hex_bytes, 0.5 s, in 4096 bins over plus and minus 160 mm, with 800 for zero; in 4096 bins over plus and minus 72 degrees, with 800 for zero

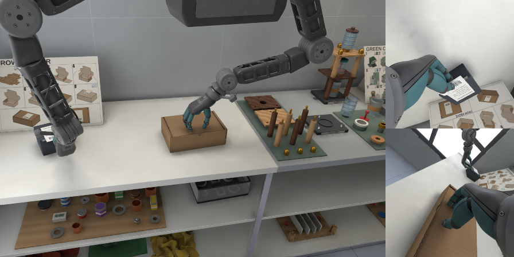R 50 673 1040, -2 100 6, -95 0 -31, 41, tips 15 19 125, 22 76 125, 4 74 125, -12 75 122. L -473 684 938, -54 17 82, -9 -99 14, 0, tips 15 -40 124, 21 -51 126, 4 -52 125, -12 -48 122. Base. Camera 762, 3 55 84, 100 -5 0

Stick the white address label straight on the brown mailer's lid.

7847DC6D17FE8307FF9C87E88607E97EF7CE7F28007F17FF8008008007D8A2664A800800800FFF8008008007FD8147FD7FF81380A800800800800800800
